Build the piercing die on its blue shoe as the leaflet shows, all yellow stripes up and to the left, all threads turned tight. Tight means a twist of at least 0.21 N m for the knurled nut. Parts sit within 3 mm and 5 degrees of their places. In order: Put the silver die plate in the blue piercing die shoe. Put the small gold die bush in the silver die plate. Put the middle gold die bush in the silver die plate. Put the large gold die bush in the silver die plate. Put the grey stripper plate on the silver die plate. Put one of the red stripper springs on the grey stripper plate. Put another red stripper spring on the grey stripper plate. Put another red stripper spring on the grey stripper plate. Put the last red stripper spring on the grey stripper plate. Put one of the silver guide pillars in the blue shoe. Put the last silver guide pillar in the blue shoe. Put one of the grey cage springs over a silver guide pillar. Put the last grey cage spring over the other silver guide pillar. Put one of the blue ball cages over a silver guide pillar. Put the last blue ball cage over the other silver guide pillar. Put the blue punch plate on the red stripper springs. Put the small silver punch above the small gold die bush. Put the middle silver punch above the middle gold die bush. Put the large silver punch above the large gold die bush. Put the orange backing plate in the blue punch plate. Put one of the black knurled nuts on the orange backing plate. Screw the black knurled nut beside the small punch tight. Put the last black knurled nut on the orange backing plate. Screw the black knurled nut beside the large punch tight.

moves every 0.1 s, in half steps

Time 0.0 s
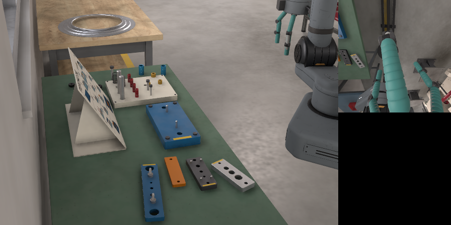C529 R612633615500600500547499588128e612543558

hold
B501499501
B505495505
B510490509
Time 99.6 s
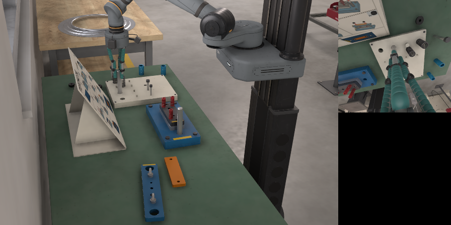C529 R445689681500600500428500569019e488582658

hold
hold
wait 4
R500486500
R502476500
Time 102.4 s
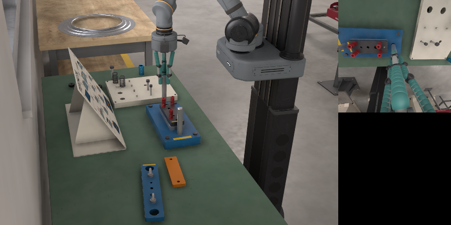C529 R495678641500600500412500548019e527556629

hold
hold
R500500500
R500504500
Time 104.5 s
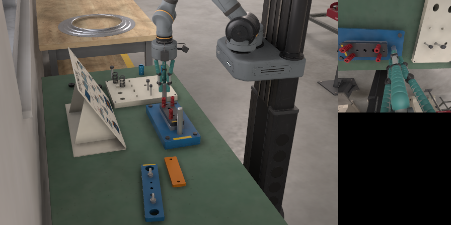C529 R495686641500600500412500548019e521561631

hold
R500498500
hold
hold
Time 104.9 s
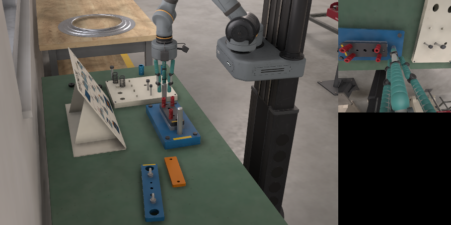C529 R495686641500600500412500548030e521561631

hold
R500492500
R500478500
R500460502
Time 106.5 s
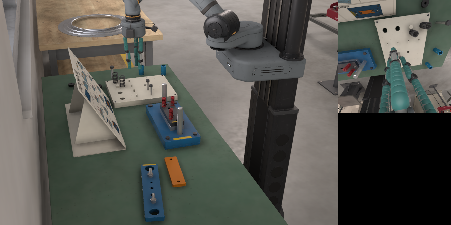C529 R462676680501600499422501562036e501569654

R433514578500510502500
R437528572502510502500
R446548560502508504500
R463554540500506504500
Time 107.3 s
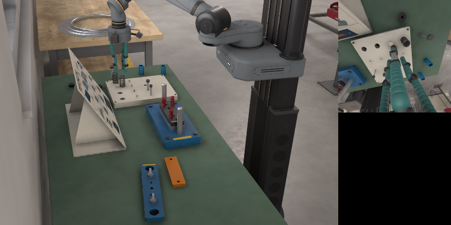C529 R446689699501600499428501569036e487585670

R500500500
hold
R500506500
R500516498
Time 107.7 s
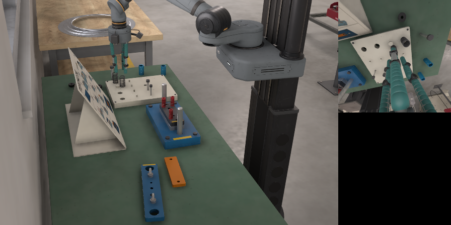C529 R446690699500600500428500569036e487585670

R500528498
R500538500
R500540500
R500534500
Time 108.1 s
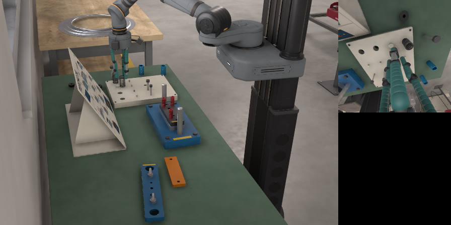C529 R446697698500600500428501569036e485590671

R500522500500500502485
R500510500
hold
hold
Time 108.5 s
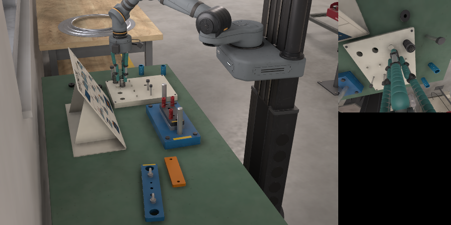C529 R446701698500600499428500569026e485592672

R500500500
hold
R500500500500500500494
hold
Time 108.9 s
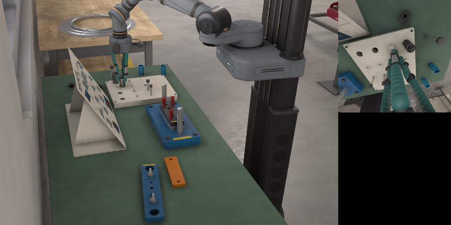C529 R446701698500600499428500569025e485592672

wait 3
R500502500
hold
hold
R500488500
R500470498
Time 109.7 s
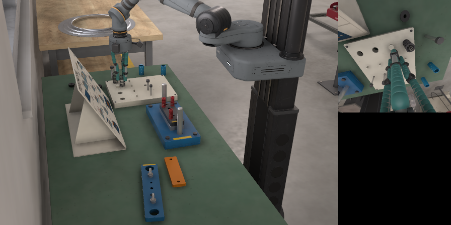C529 R446699698499600500428500569025e485591671

R509444487500502500500
R518426471500506500500
R534432444500508498500
R547450423500510498500e545448435
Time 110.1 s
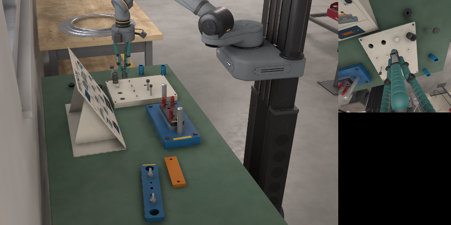C529 R451685690499600500431499573025e491579664

R552468409500512498500e549456427
R557478404500512496500e545460429
R557482406498512496500e547460433
R557484406498514498500e549462435
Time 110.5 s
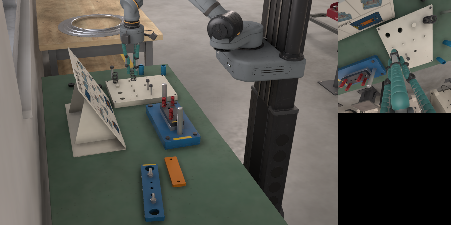C529 R463680669499600500438499579025e502570649

R557484406498514498500e551468435
R559482406500514498500e553470435
R559482404500514498500
R557482406500514498500
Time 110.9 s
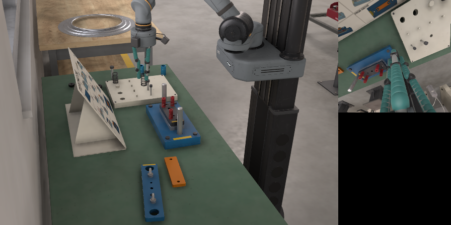C529 R474677651498600500446499584025e514562634

R554482407498514496500
R554482407498514496500
R555482405498514498500
R557482406500514500500
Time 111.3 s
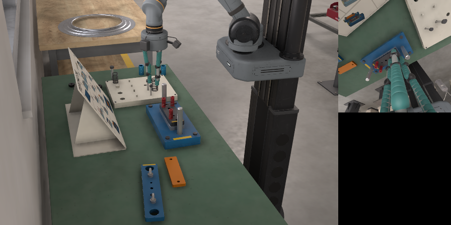C529 R487672628499600500457500590025e526556622

R559482406500514498500
R556482408498512498500
R554484407498512498500
R554484407498512500500
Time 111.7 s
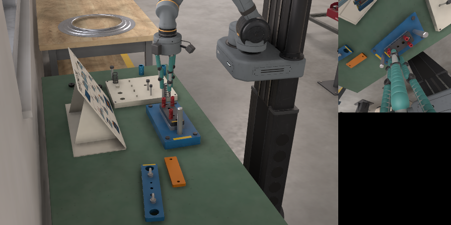C529 R500668607500600500466500594025e539552611

R556486408500510500500
R552490413500510498500
R538504436498506498500
R521514461498504500500
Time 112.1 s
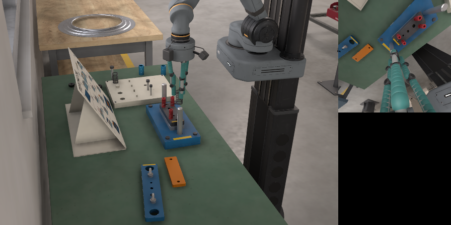C529 R509668591499600500471499596025e548551603

R509510485
R502502496
hold
hold
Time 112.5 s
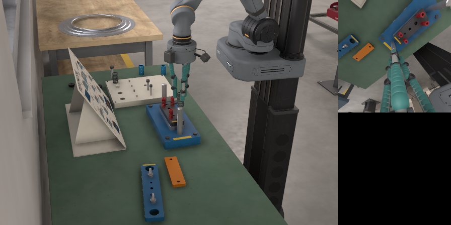C529 R510668589500600500472500596025e549552602

R498506500
R498512500
R500514500
R500516500
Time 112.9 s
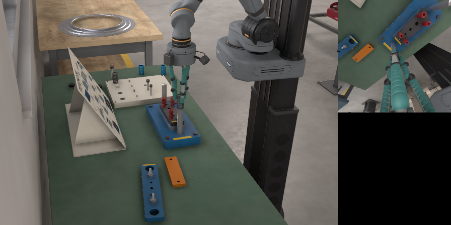C529 R510671589500600500472500596025e547552602

R500518500
R500522500e490514495
R500532500e488518495
R502544500e475524490
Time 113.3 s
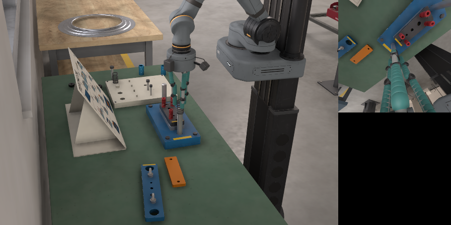C529 R510677589500600500472500596025e544556600

R500550500e475528490
R498552500
R500552500
R500550500
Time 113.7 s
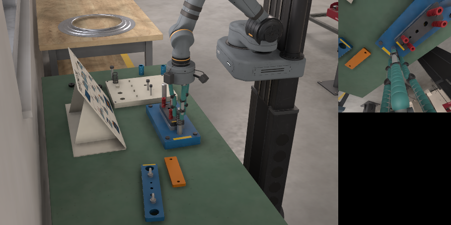C529 R510687589500600500472500596025e537562598

R500548500
R500544500
R500534500
R500520500
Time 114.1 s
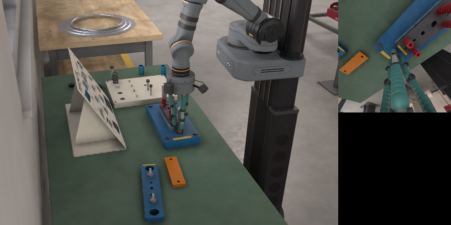C529 R510698589500600500472500596025e532569596

R500508500
hold
hold
R500500500500500500510
R500500500500500500509
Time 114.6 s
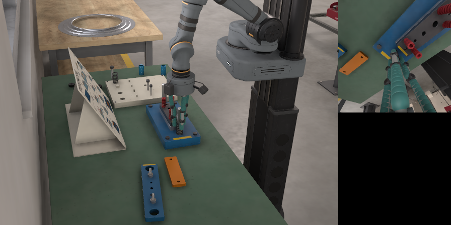C529 R510698589500600500472500596026e531570596

hold
hold
R500498500
R500484500
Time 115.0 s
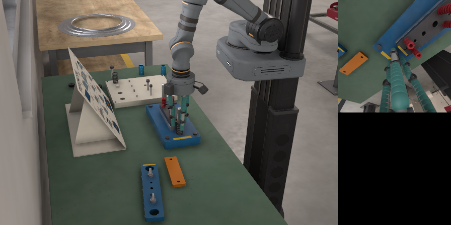C529 R510698589499600500472500596034e531570596

R500464500
R500434500
R500412500
R498410504
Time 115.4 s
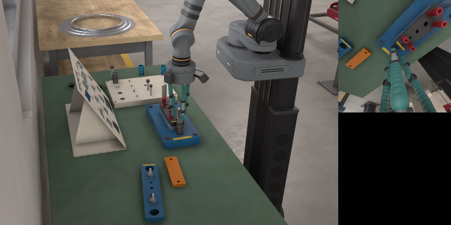C529 R510685589499600500472500596034e539560599

R493424512500498498500
R477448537500496498500
R457472565500494498503
R446490585500492498500
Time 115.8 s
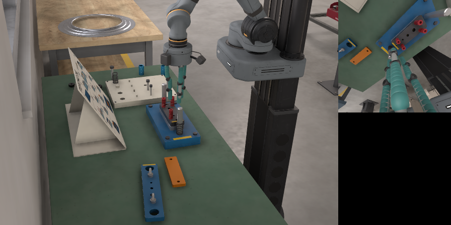C529 R505672597499600500470500595034e542553605

R442502590500490498500e455506543
R442506592500490500500e453514545
R444506592502490500500
R444506592502488500500
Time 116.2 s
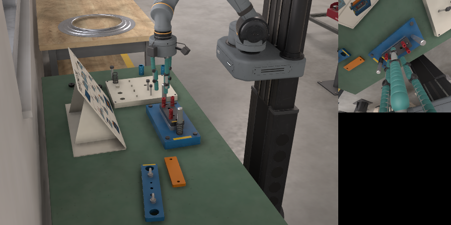C529 R493673617500600499462501593037e532555615

R442506590500488502500
R442506592500488502500
R444504592502488502500
R444506590502488500500
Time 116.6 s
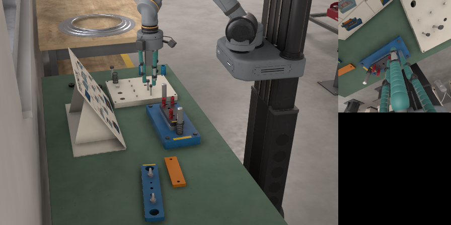C529 R480674638500600499454501589037e520559627

R442506590502486500500
R442506592500486502500
R442506592500488502500
R444506592500488502500
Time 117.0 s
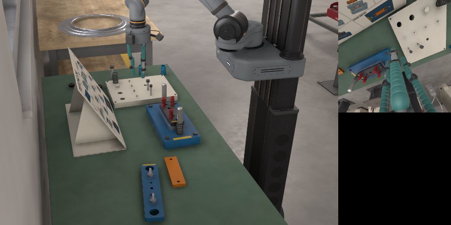C529 R469675655501600499446501584037e508564640

R442506590500488502500e456532559
R442506590500488502500e458536559
R444506590502488502500
R444506592502488502500
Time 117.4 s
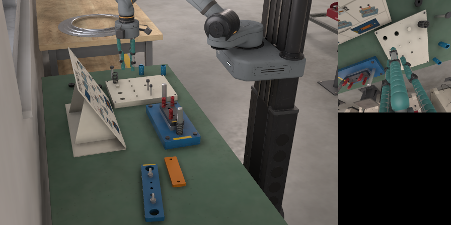C529 R455677678501600499437501578037e498571653

R442506590500488502500
R442508590500490502500
R444514588500490502500
R451534579500492502500
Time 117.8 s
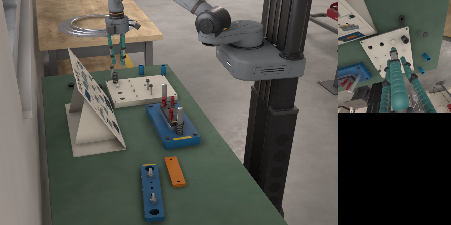C529 R445678696501600499432501573037e487580669

R460552563502492504500
R475552538502494504500
R489540513
R496522502
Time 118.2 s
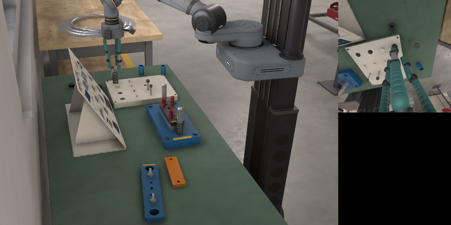C529 R437689708501600499428501569037e481591678

R498506498
hold
hold
R498510502
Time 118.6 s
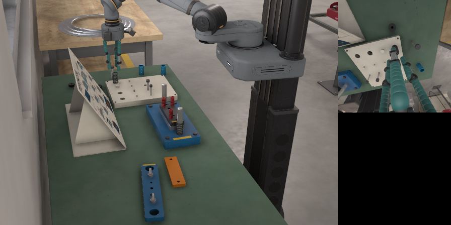C529 R437690707500600499428500569037e481591678

R496522506
R498536506
R498542502
R500538500
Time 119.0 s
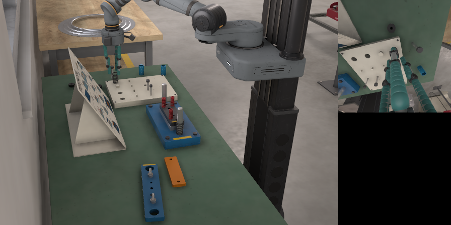C529 R437697708500600499428501569037e480596679

R498528500500498500484
R500516500
Re502512496
R500502500
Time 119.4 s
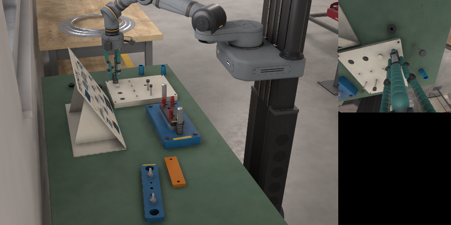C529 R437701708500600499427501569026e479599680

hold
R500500500
R500500502500500500494
hold
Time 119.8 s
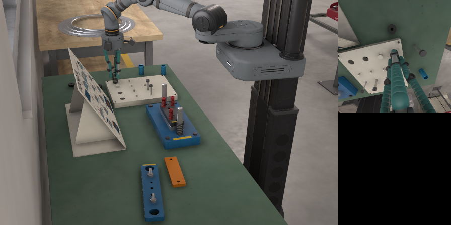C529 R436701708500600499427501569025e479600679

hold
hold
R500490500
R502476498
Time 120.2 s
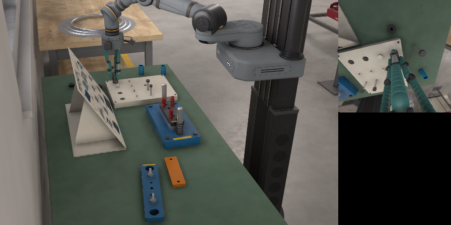C529 R436700708500600499427501569025e479599679

R502452498
R504430496500498500500
R517422479500494500500
R535426460500490500500
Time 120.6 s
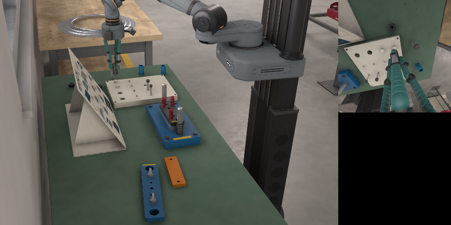C529 R438687707499600500426500567025e483588676

R552442439500486498500
R563462428500484496500
R567476422500482496500
R569480423498482498500
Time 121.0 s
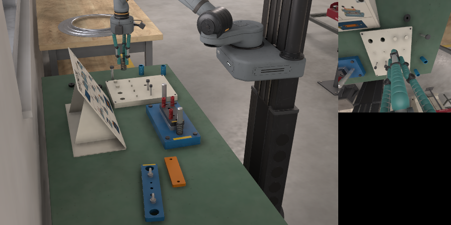C529 R451677692499600500419499558025e494574663

R572482421498482498500
R572482421498482496500
R569482423500480496500
R567482422500480498500
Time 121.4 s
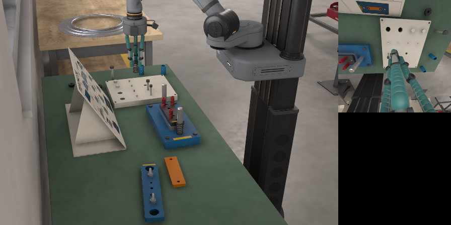C529 R466673675499600500411499546025e506563650

R570482421500482498500e558470440
R572480421498482498500
R572480421500482498500
R567482422500484496500
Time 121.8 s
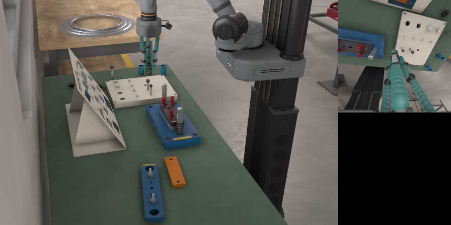C529 R481669658498600500406498534025e520555637

R565488424498484496500
R563492430498486498500
R548502449500492498500
R528512470500496498500
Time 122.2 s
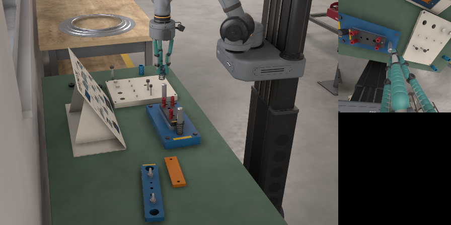C529 R494667643499600500403499525025e531551628

R509512487
hold
hold
hold
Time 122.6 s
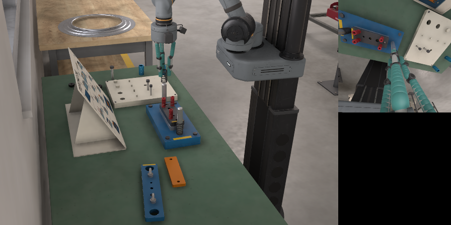C529 R495669642500600500403500524025e531551627

R500506500
R500512502
R500514502
R500516500
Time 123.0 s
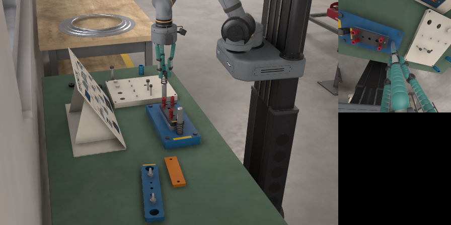C529 R495671642500600500403500524025e530552628

R500518500
R500522500
R500534500
R502546500
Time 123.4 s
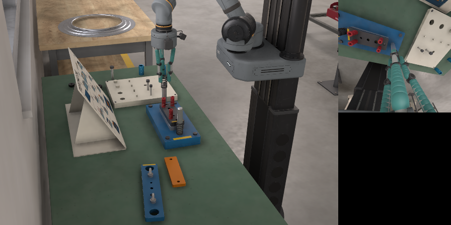C529 R495676642500600500403500524025e526554629

R500550500
R500550500
R500550500
R500550498e475538510
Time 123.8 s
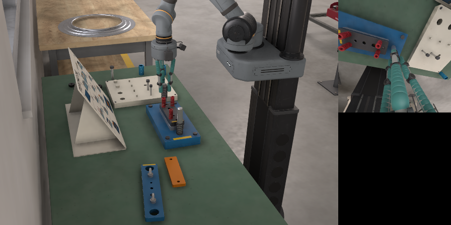C529 R495688642500600500403500524025e519561632

R500550500
R502546500
R500534500
R500520500
